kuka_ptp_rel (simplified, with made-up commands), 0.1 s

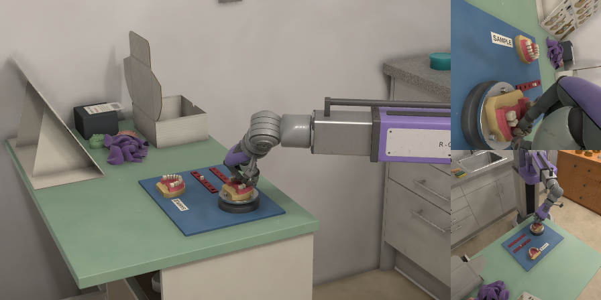R joints 16 91 102 -43 -71 24, 627 -298 76, -37 -37 -85, 72 -69 -1, 0, tips 15 36 122, 18 61 121, 6 37 87, -9 32 78, -18 32 70. Torso joints 599. Base. Camera 889 1336 812, -12 -92 -37, -99 14 -2

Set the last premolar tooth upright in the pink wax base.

GRIP(4.0)
SET_thumb({thumb_x -1.0, thumb_y -1.2, thumb_z -1.0})
SET_index({index_x 0.0, index_y 1.4, index_z 0.0})
